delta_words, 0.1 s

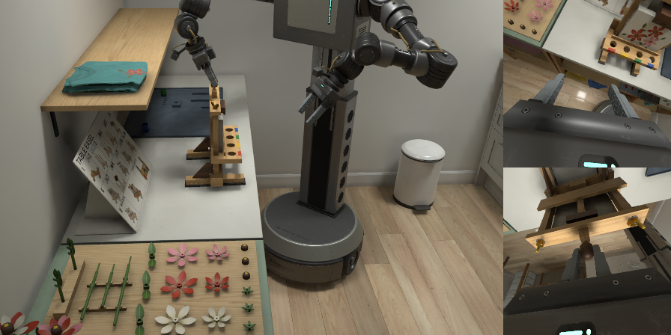R -125 596 1600, 41 91 4, -9 0 100, 23. L 184 660 1460, -61 78 -13, -22 -1 98, 82. Base. Camera 1734, 0 51 86, 100 -1 0

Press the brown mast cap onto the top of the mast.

R down 6 close 9 L right 0
